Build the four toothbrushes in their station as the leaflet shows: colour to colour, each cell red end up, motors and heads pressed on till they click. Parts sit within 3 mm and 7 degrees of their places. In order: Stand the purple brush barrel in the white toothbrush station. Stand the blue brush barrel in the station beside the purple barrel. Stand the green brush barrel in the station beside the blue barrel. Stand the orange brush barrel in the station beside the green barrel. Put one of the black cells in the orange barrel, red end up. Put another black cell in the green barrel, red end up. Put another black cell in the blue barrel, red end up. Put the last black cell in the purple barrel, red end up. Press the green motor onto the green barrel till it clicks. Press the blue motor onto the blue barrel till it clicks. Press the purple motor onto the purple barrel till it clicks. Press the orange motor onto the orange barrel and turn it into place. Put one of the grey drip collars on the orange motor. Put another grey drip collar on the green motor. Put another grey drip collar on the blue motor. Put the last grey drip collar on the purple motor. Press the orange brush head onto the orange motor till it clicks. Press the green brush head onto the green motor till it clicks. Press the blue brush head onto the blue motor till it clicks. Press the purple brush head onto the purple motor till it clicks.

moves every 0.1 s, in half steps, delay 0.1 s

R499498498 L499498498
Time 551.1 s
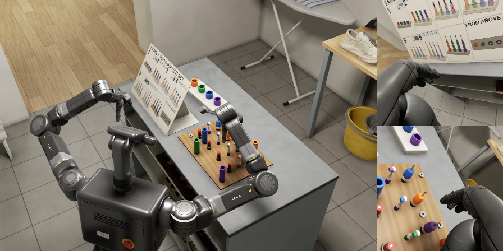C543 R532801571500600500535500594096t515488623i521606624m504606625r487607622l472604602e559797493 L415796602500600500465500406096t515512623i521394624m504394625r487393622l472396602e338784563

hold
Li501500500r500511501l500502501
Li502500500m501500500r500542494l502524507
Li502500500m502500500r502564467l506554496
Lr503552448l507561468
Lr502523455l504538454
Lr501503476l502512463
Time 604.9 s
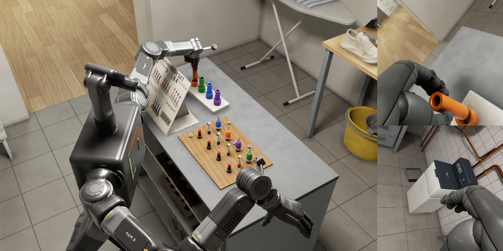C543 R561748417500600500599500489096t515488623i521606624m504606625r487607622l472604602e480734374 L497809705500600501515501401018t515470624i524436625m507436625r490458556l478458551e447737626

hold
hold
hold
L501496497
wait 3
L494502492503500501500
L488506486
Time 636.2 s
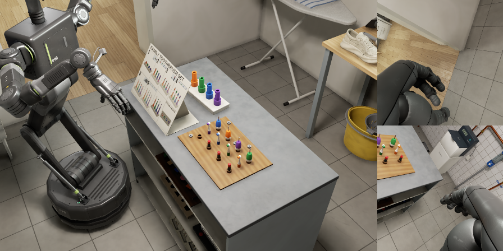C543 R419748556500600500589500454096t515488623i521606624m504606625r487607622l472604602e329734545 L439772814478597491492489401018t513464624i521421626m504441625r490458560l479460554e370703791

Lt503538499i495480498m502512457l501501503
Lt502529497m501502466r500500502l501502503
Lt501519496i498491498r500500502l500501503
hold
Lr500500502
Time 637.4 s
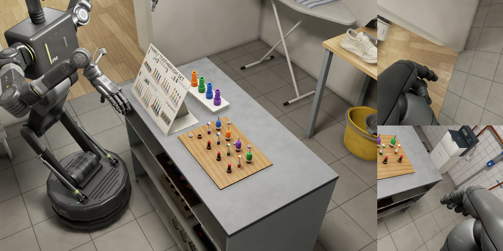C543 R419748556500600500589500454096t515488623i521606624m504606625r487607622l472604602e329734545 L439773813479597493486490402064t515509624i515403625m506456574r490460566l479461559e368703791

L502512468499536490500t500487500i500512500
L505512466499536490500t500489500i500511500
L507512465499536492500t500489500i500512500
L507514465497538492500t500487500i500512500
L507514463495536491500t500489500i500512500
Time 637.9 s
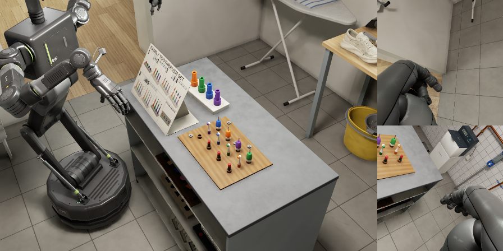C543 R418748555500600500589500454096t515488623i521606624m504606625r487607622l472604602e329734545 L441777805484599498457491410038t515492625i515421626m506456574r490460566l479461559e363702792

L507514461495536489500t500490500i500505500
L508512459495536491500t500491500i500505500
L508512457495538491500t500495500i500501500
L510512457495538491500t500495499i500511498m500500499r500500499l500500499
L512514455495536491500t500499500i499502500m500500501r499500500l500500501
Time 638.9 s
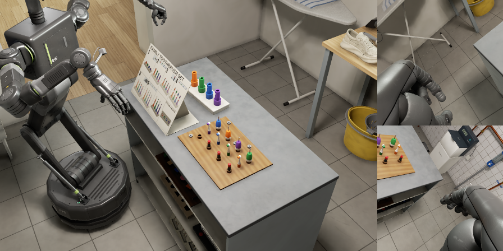C543 R419747556500600500589500454096t515488623i521606624m504606625r487607622l472604602e329734545 L448786781496600493408494462010t515472623i516436624m507457574r491460565l479461559e356707795

L516516444491536495500
L516518446492536497500m500500501
L516518444490536497500i500498500
L516518442490538497500
L518518440490538497500
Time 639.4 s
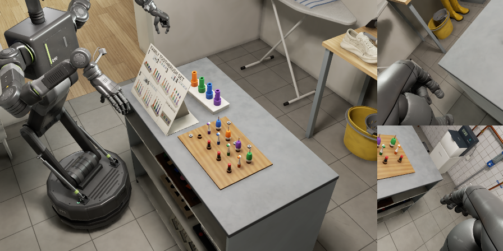C543 R419748556500600500589500454096t515488623i521606624m504606625r487607622l472604602e329734545 L452791768496599486400495492015t515475625i515432625m506456574r490460566l479461560e360712797

L519520438490536499500
L519520438490536501500
L519520438490538501500
L517522438492538499500
L517522436492536501500
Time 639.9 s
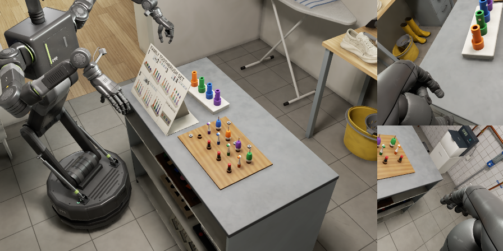C543 R419748556500600500589500454096t515488623i521606624m504606625r487607622l472604602e329734545 L458797750490597480405496530016t515475625i515432625m506456574r490460566l479461560e372725797

L517522436492536501500
L519522436492536503500
L519524436492536503500
L519526436492538503500
L517526438491538505500
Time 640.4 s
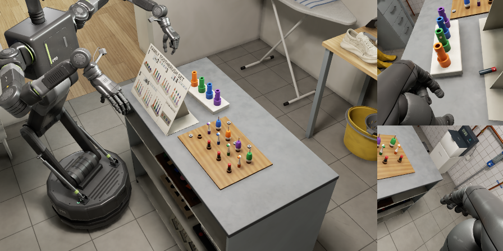C543 R419748555500600500589500454096t515488623i521606624m504606625r487607622l472604602e329734545 L463804733480595477420498561016t515475625i515432625m506456574r490460566l479461560e387738792

L517524438491536505500
L515524435491536505500
L515526435493536505500
L514526441493534505500
L511522451495530505500
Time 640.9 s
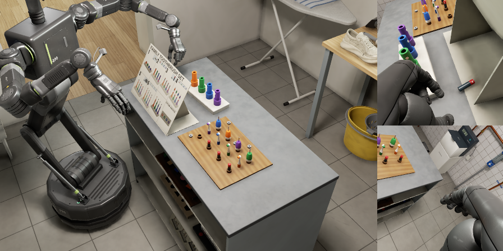C543 R419748555500600500589500454096t515488623i521606624m504606625r487607622l472604602e329734545 L467812717467592479445499583016t515475625i515432625m506456574r490460566l479461560e403751780

L507516461497524504500
L506512469498518502500
L503510476498514502500
L500504488
hold
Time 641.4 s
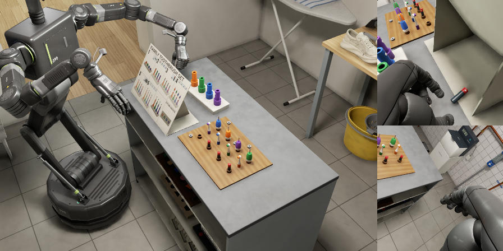C543 R419748555500600500589500454096t515488623i521606624m504606625r487607622l472604602e329734545 L469816710461591482459500591016t515475625i515432625m506456574r490460566l479461560e410756772

hold
L498498500500500500500
hold
L496500497
L495512495
L491526493
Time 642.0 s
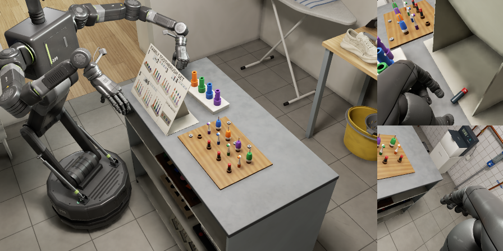C543 R419748555500600500589500454096t515488623i521606624m504606625r487607622l472604602e329734545 L469816710461591482459500591016t515475625i515432625m506456574r490460566l479461560e411757771

L489536490
L488540486e503510492
L487538476500498500500
L489534466
L487534460
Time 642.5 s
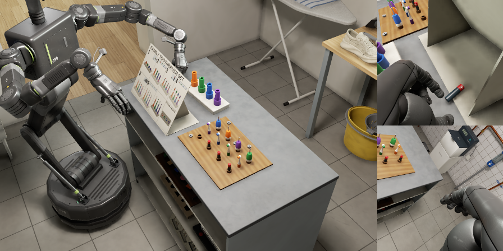C543 R419748555500600500589500454096t515488623i521606624m504606625r487607622l472604602e329734545 L467825706461590482458500591016t515475625i515432625m506456574r490460566l479461560e411759769

L491532460
L493532463
L494530467500498498500
L494526471
L495522479
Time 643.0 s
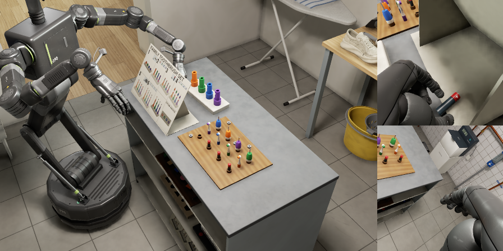C543 R419748555500600500589500454096t515488623i521606624m504606625r487607622l472604602e329734545 L465835696461591482458500591016t515475625i515432625m506456574r490460566l479461560e413765764

L495518489
L495514495
L494510497
L496506497
L498502498
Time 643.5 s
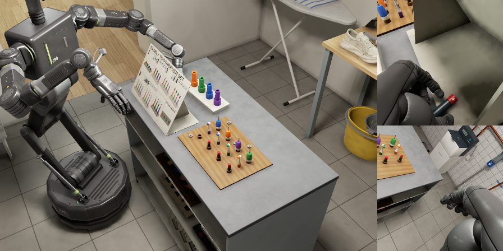C543 R419748555500600500589500454096t515488623i521606624m504606625r487607622l472604602e329734545 L464840693462591482457500590016t515475625i515432625m506456574r490460566l479461560e413768762

hold
hold
L498500500t500495500i500503500
L498502500t500494500i500504500
Li500504500
Lt499493499i500504500
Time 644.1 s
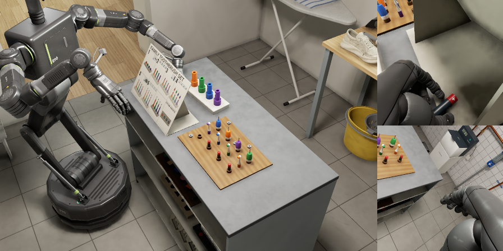C543 R419748555500600500589500454096t515488623i521606624m504606625r487607622l472604602e329734545 L464840693462591482457500590012t516472625i515435625m506456574r490460566l479461560e413768761

Lt499493499i500504500
Li500504500
Lt498495500i500505500
L498500500500500500500t498495500i500505500
Lt499499500i500502500
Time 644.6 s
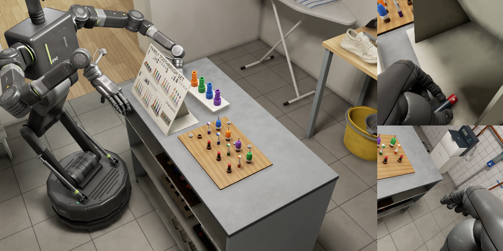C543 R419748555500600500589500454096t515488623i521606624m504606625r487607622l472604602e329734545 L464840693462591482457500590004t516467625i515440626m506456574r490460566l479461560e414768761

Lt499495498i501505498m500500499l500500499
Lt500490496i502509496m500500497r500500497l500500497
Lt500486495i502512495l501500497
L498496502i501510497m500500497r500500497
L498492502m500500497r500500497l501499498
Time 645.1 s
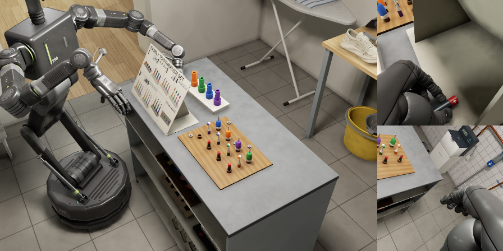C543 R419748555500600500589500454096t515488623i521606624m504606625r487607622l472604602e329734545 L464840693462591482457500590001t516466624i516442625m506456571r490460563l479461557e414768761

L500486502t501490497i501508498m500500497l501500498
L501480504t502494498i501505498m500500497r500500497l500500498
L501478508t502496499i500504499m500500497r500500497l500500498
L500478512i501504499m500500497r500499498
L499484508l500499499
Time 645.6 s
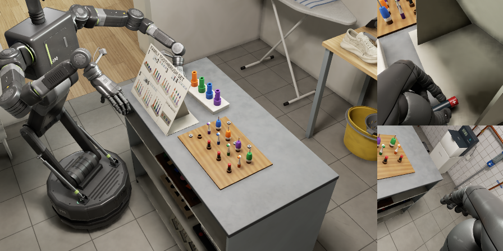C543 R419748555500600500589500454096t515488623i521606624m504606625r487607622l472604602e329734545 L465837695462591482457500590002t515466624i516441625m507456567r490460559l479460554e413766763

Lt502495499i501505498r499498499
hold
L498498500
hold
hold
